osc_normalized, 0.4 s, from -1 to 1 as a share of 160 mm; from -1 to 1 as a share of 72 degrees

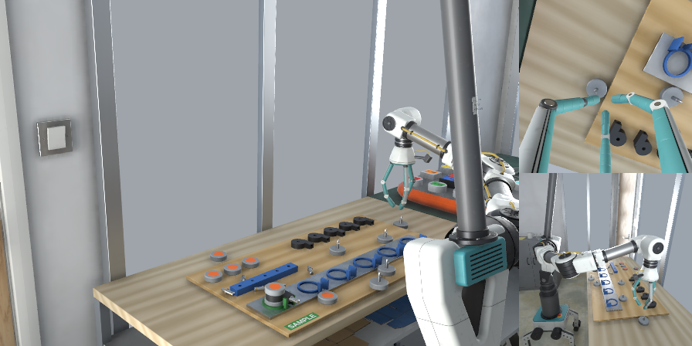R 675 -552 88, 0 1 -100, 1 100 1, 23, tips 0 -18 199, 16 9 200, -15 9 200. Base. Camera -555 967 742, 77 -58 -28, -60 -80 1

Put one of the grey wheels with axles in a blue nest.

[0.010, -0.066, -0.060, 0.000, 0.000, 0.000, 0.74, 0.000, 0.000, 0.000, 0.000, 0.000, 0.000, 0.000, 0.000, 0.000, 0.000, 0.000, 0.000]
